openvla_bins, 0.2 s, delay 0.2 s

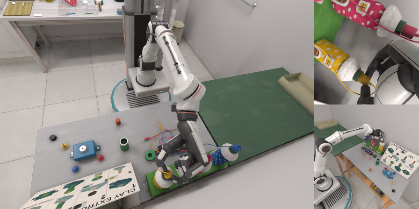R 29 233 442, -66 73 -15, 74 67 2, 7, tips 24 46 154, 27 85 156, 9 64 89, -14 61 79, -31 60 72. Base. Camera 698, 13 -57 -81

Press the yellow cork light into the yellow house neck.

128 128 128 128 128 128 0 127 124 130 127 133 131 128 127 130 129 127 130 128 128 129 128 128 128
